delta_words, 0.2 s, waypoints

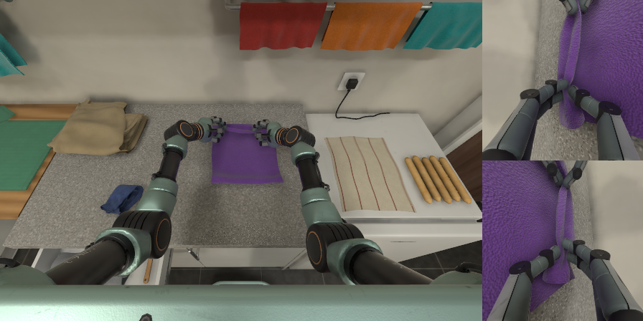R 65 647 569, -48 58 65, 0 -75 67, 3, tips 0 -11 146, 12 7 148, -12 11 147. L -77 646 591, 49 58 65, 0 75 -66, 1, tips 0 16 145, 12 1 147, -12 -5 147. Base. Head 0 56. Camera 829, 0 83 55, 100 0 0

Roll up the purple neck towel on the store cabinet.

R near 5 tipnear 1 ccw 1 close 3t500509496i500491496m500493497 L down 1 near 8 tipnear 1 close 1t500493497i500505498m500505498 B500500500
